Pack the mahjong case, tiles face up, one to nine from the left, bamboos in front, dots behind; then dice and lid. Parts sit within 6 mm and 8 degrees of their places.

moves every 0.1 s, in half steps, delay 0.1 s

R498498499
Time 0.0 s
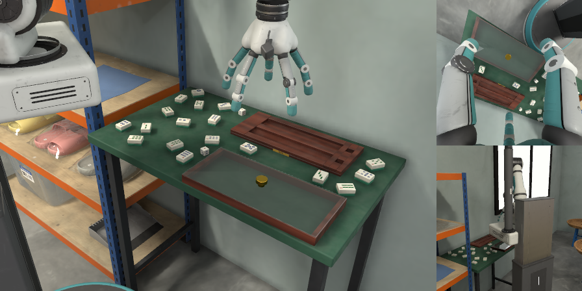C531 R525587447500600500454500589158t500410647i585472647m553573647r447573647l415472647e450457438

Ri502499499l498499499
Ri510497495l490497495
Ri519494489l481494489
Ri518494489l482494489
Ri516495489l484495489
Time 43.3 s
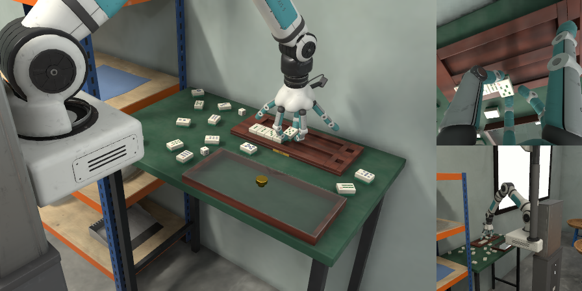C531 R552640498507599510466512407039t500472646i607465634m515521646r483523646l393465634e489505450

R500518500
R498518499
R497514497
R495506496r501498499
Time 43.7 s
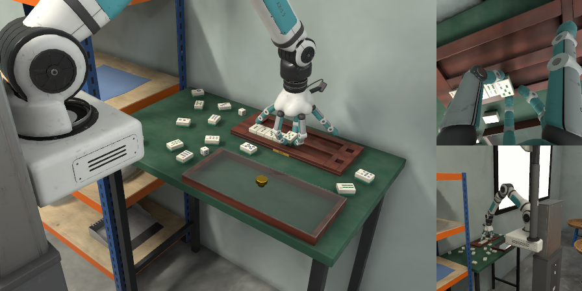C531 R552643498508599509466511407039t500472646i607465634m515521646r483523646l393465634e490507451

R495502496497500501500
R500502500490500507500
R503508503487500510500t500501500i502499499r501499500
R502508505487500510500t500501500i501500500r500500501
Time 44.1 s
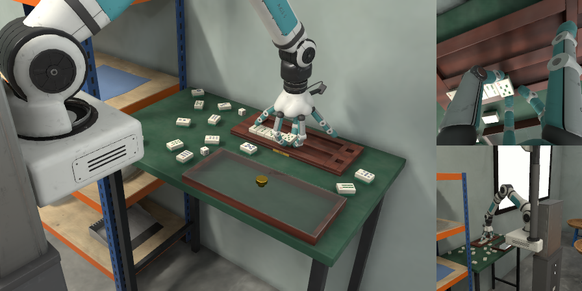C531 R552645498505600505465506406039t500472646i607465634m515521646r483523646l393465634e491509452

R498504504490500507500t500499500m500501500r500501500
R499502502m501501500r499501500
Rt500499500i499500501r498501500
Rt500498500m501502500r498501500
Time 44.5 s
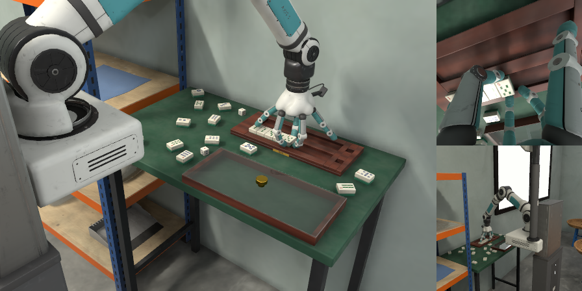C531 R552646499501600499465499406040t500472646i607466635m515521646r483524646l393465634e492513455

Rt500494500m502503500r496503500
Rm502503500r496504500
Rt500494500
R498488499500496500500t500496501r497504501
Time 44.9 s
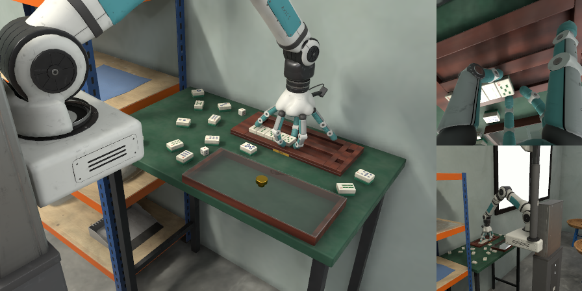C531 R552646499501600499465500406047t500468646i607465635m517524646r481526646l393465634e492513455

R496474498500488500500
R490468498500462500500t500500501i506498494m502503501r500501501l494498495
R482470496500432500500t500501500i505498495m501501500r501499500l496499497
R472474499499414502500i505498495m502502501r501500500l495498496
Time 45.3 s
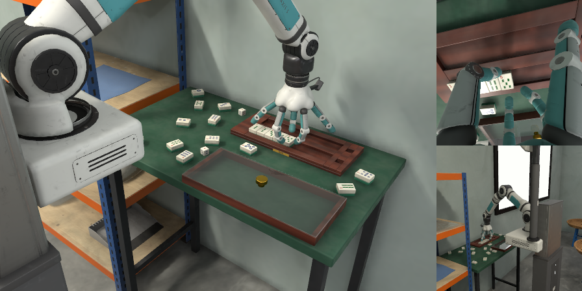C531 R550641499501600499484499401052t500465647i609465633m519526646r479529647l390464631e490510454

R461480498499408502500t500501500m501501500r501499500
R454484500499406502500t500501500r501499500
R451486498502404501500
R449490497502404501500
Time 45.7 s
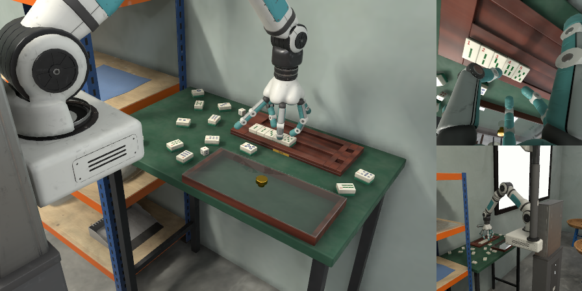C531 R542637499500600499550499413052t500466647i613463629m520527646r480528647l387463629e486504453

R446492498499404502500
R444494499499404502500
R442496498500406500500
R443496497500406500500
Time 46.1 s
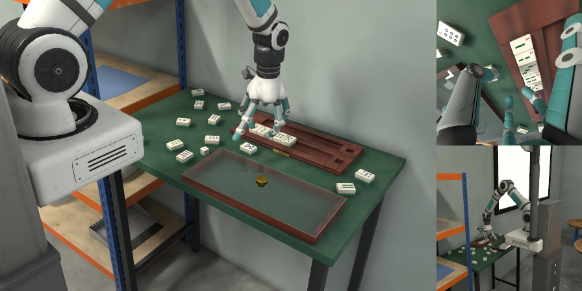C531 R530636499500600500594500467051t500466647i613463629m520527646r480527647l387463629e480499453

R443496497499404502500
R440498498499404502500
R442498498500406500500
R440498498500406500500
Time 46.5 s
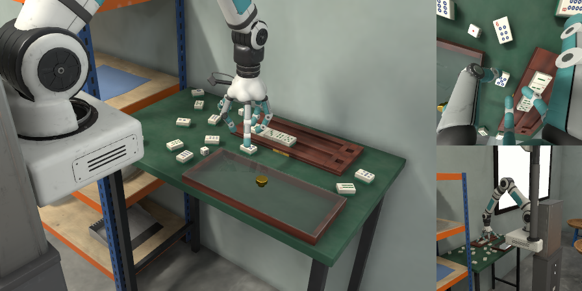C531 R518636499500600500593500536051t500466647i613463629m520527646r480527647l387463629e474494453

R440498498499404502500
R440498498499404502500
R442498498500404500500
R440500498500406500500
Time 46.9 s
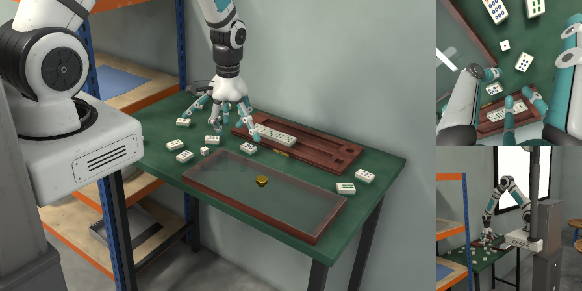C531 R505636499501600500547500588051t500466647i613463629m520527646r480527647l387463629e468491453

R440500498499406502500
R441500496499404502500
R443500497501404503500
R444500497502406501500
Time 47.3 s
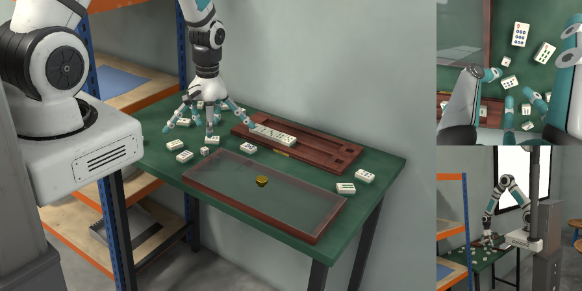C531 R492636499500600500479500598051t500466647i613463629m520527646r480527647l387463629e462488453

R444502497500406500500
R446504498500404500500
R449504497500404500500
R451508496500406500500
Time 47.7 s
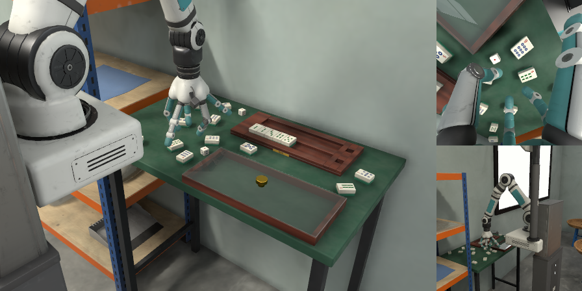C531 R481637499500600500420500560051t500466647i613463629m520527646r480527647l387463629e457486454

R453510497499406502500
R460514498499408502500
R470518498502412501500
R482518496502430501500
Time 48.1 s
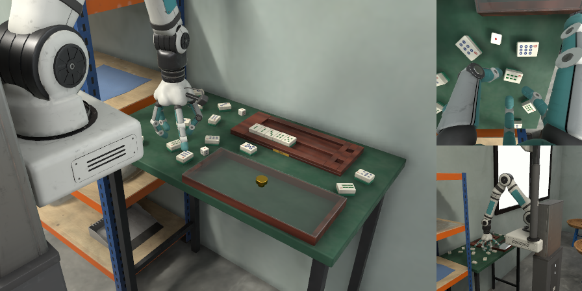C531 R471640499500600500400500496051t500466647i613463629m520527646r480527647l387463629e453486456

R491512496500454500500
R496506498500478500500
hold
hold
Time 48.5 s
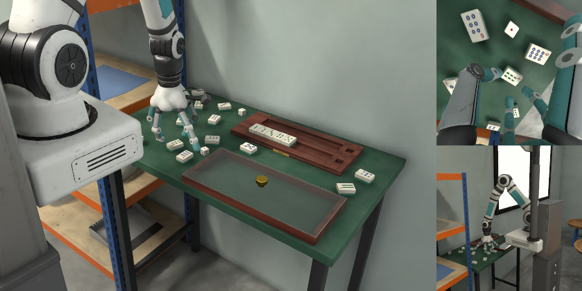C531 R470643499500600500406500467051t500466647i613463629m520527646r480527647l387463629e452488458

R499498497500500500500
hold
hold
R502508496
R502520496
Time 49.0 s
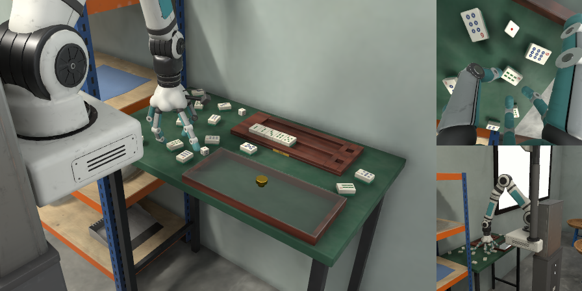C531 R469643499500600500406500467051t500466647i613463629m520527646r480527647l387463629e452488459

R501524498
R501522498t500501500r501499500
R501512498t500504500m497497500r503496500
Rt500505500
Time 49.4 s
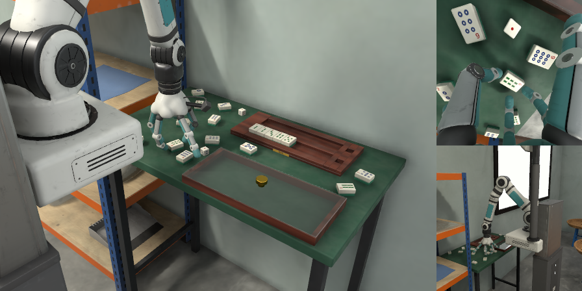C531 R470648499500600500406500467050t500467647i613463629m520527646r481527647l387463629e454491462

Rt500505500m497496500r503496500
Rt500501500m500499500r501499500
Rt500502499i498501502m499499499r501498499l502501502
Ri497501503m499499499
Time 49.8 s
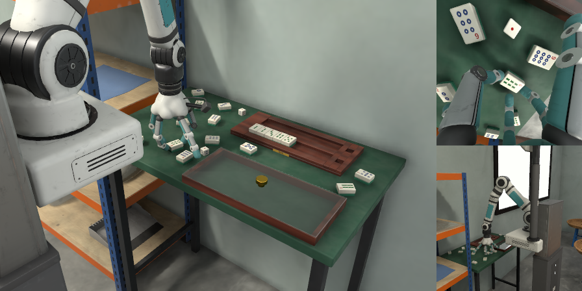C531 R470648499500600500406500467042t500471647i613463629m517524646r483523647l387463629e454491462

R501484498502504501500i496502504l503501503
R503466497502510501500t500501500
R521452496503536499500i497501502m500498500
R548446495503566499500
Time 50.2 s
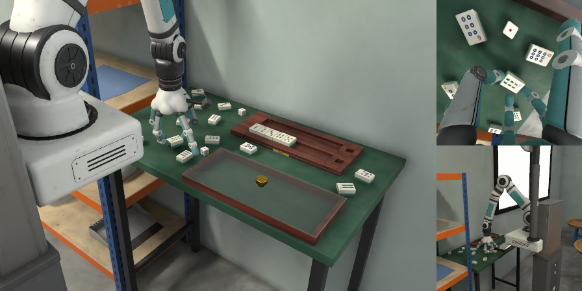C531 R470643499500600501404500473040t500472646i609465633m517524646r484522646l389464631e453489460

R575452494503586499500i499500501
R593466493503594499500m499499500
R606480492504594500500
R612486493504594500500
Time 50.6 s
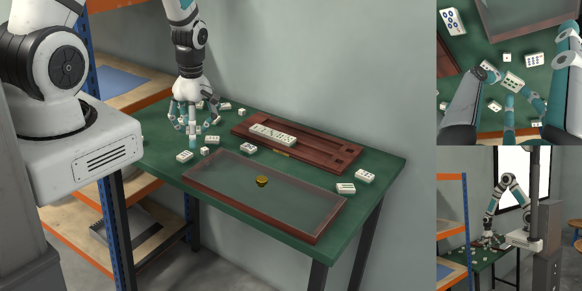C531 R487635498502600502407501536040t500472646i608465634m517524647r484522646l390464632e457485452

R615490492504594500500
R616494490504594500500i501500499
R618498491506594501500
R618498491508594501500i500500499
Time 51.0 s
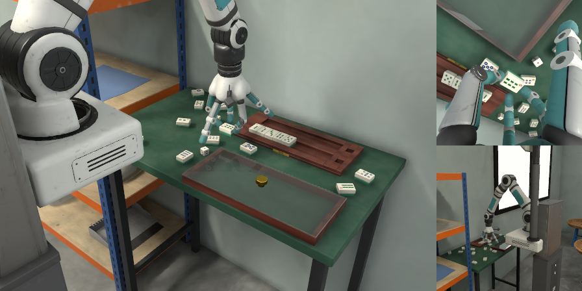C531 R512634496503600504451498587040t500472646i608465634m517524647r484522646l390464632e467488449

R618500491508594501500i499500500
R615500492507594503500
R611502492507594503500
R606504492507594503500
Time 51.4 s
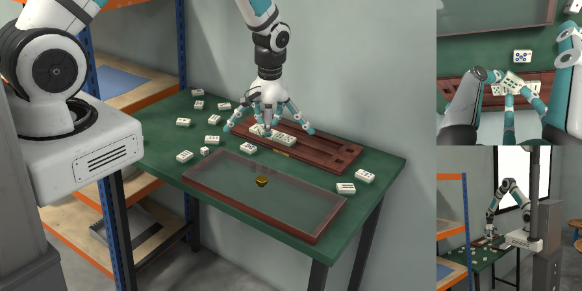C531 R537634495504600507519492598040t500472646i607465634m517524647r484522646l390464632e479495448

R593512493509592504500m499498499
R577518494509586504500
R550520496506566501500
R523518497504542500500
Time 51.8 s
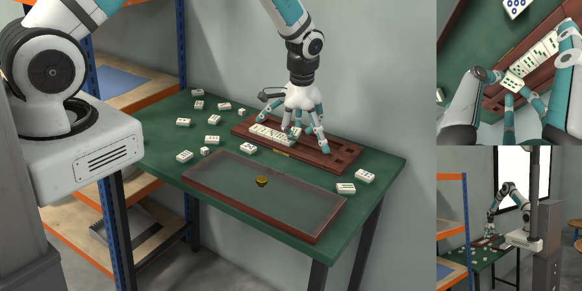C531 R556637494506599509575489566040t500472646i607465634m517523646r484522646l390464632e489504447

R505510498503520499500
hold
hold
hold
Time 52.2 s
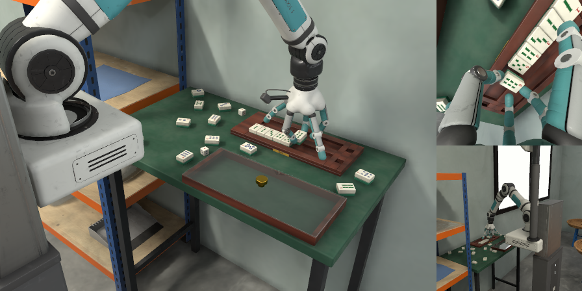C531 R557639494508599509583488555040t500472646i607465634m516523646r484522646l390464632e491506448

R499508497502498501500
R501518498503498503500
R501520498
R498516499
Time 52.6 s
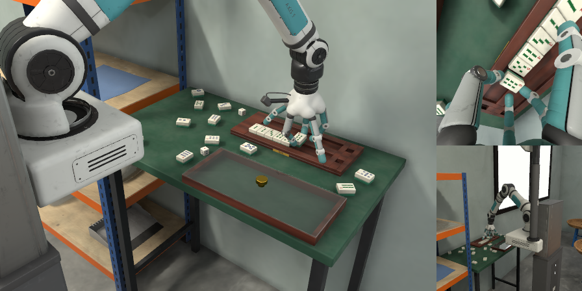C531 R558642494506599511582489556040t500472646i607465634m516523646r484522646l390464632e492507448

R495510496
R493504495
R497502497494500504500
R501504503488500508500m500499500
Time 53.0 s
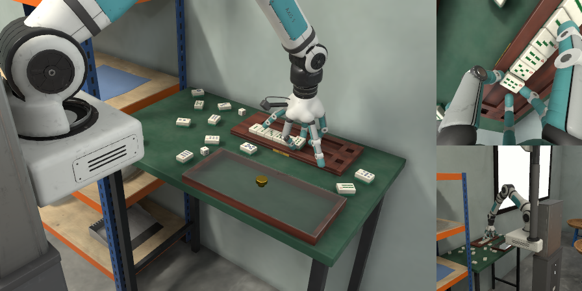C531 R557644494506599510582489556040t500472646i607465634m516524646r484522646l390464632e493509448

R502508505487500510500m500499500
R499506506490500509500t500499500m501500500
Rr499501500
Rt500498500m500501500
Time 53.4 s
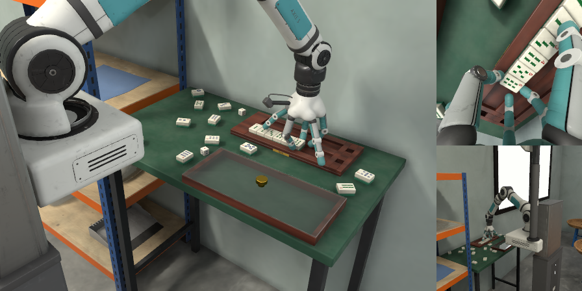C531 R557646495500600502583499556040t500472646i607465634m517524647r484522646l390464632e495514451

R498500499500500500500t500498500m501501500r499502500
Rt500495500m502503500r498503500
Rm503504500
Rt500495501
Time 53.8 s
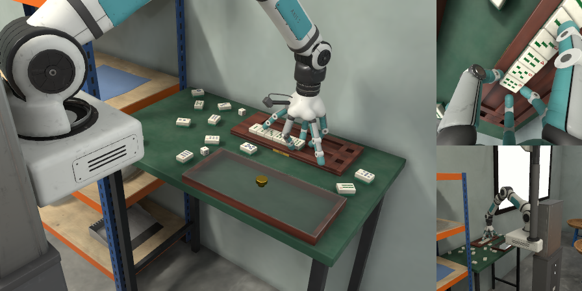C531 R557646495499600501583500556045t500469646i607465634m518525646r482524646l390464632e495514452

R498488499m502503500
R496470500500498500500m502502500
R476458520500492500500t500499500i502499499m501500500l499500499
R446454548500484500500t500501500i504499497m500499500r499501501l498500498
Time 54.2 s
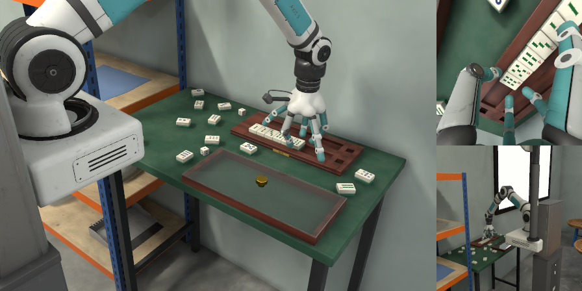C531 R556642495499600501582500557051t500465647i607465634m520529646r481525646l390464632e494512451

R423462571500480500500i504499497
R411476583500478500500i503499497l497499497
R406488585500480500500r500501500
R405492587500482500500i502499498r500501500
